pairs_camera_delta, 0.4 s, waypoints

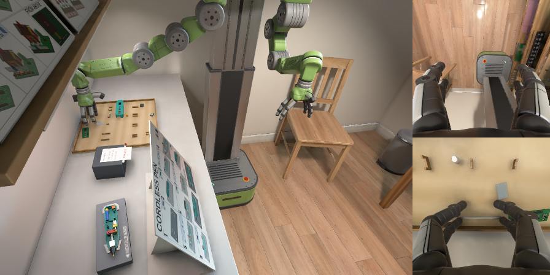R -596 -102 1203, -6 77 63, 25 62 -74, 47, tips 19 -33 146, 18 30 146, -18 44 147, -18 -47 147. L 417 -110 1103, -5 77 63, -97 11 -21, 126, tips 18 74 147, 18 -74 147, -18 -74 147, -18 74 147. Base. Camera 734, 5 -77 -63

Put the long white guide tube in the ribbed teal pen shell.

R: position x=+1 y=-7 z=-5 rotation rx=+0.1 ry=+0.1 rz=-0.1 grip=+14 thumb thumb_x=+0 thumb_y=-6 thumb_z=+1 index index_x=+0 index_y=+8 index_z=+1 middle middle_x=+0 middle_y=-12 middle_z=+0 ring ring_x=+0 ring_y=+17 ring_z=-1 | L: position x=+0 y=+0 z=+0 | base forward=+0 left=+0 turn_left=+0.0
